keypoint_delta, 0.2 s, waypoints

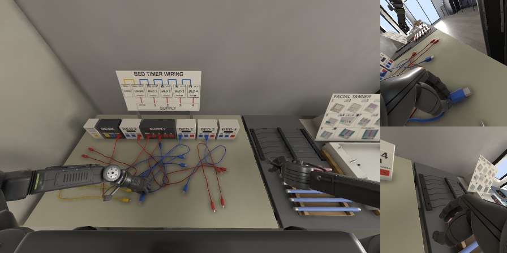R 379 572 229, -10 99 10, 71 0 71, 27, tips 13 19 104, 17 59 105, 3 59 105, -11 59 102, -23 62 91. L -230 687 147, 0 99 -14, -100 0 -5, 8, tips 12 -29 104, 18 -50 105, 3 -49 105, -11 -50 103, -23 -52 92. Base. Head 0 50. Camera 705, 0 77 64, 100 0 0

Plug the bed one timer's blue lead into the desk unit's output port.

R500500500497500497504500504t500500500i500501500m500500500r500500500l500499500 L499500497497501499506501502t501500500i500500500m500500500r500500500l500500500 B500500500 E500500
